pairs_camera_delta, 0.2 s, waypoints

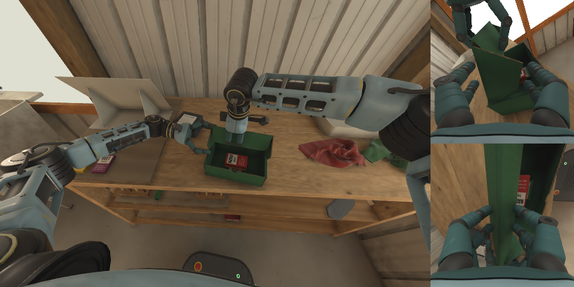R 73 -26 530, 5 47 88, -21 87 -45, 32, tips 18 -23 131, 19 25 131, -19 25 131, -19 -24 131. L -21 -14 559, 97 24 2, -23 96 -18, 84, tips 18 49 131, 19 -51 131, -19 -51 131, -19 48 131. Base. Head 10 48. Camera 1398, 0 -67 -74

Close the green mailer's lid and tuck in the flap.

R: position x=+1 y=+0 z=+1 rotation rx=-0.1 ry=-0.2 rz=+0.1 grip=-15 index index_x=+0 index_y=-5 index_z=-1 middle middle_x=+0 middle_y=-3 middle_z=-1 ring ring_x=+0 ring_y=+0 ring_z=+0 | L: position x=-30 y=-7 z=+7 grip=-1 thumb thumb_x=+0 thumb_y=+0 thumb_z=+0 index index_x=+0 index_y=+1 index_z=+0 middle middle_x=+0 middle_y=+1 middle_z=+0 ring ring_x=+0 ring_y=+1 ring_z=+0 | base forward=+0 left=+0 turn_left=+0.0 | head pan=+0.2 tilt=+0.0
